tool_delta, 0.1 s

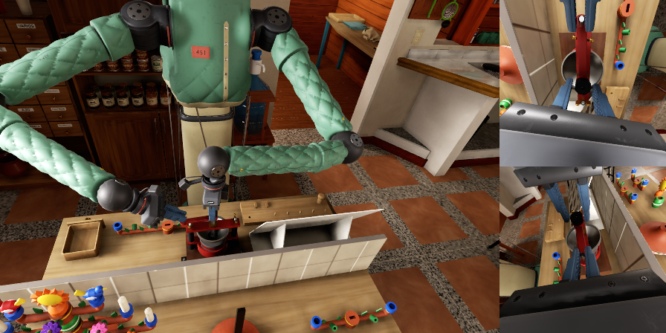R -152 720 582, 80 57 17, 21 0 -98, 10. L -56 716 604, 0 100 0, 3 0 100, 37. Base. Camera 975, 6 65 76, 100 -9 0

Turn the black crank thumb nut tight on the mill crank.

R500500500500500500500 L501501500500500500500 B500500500
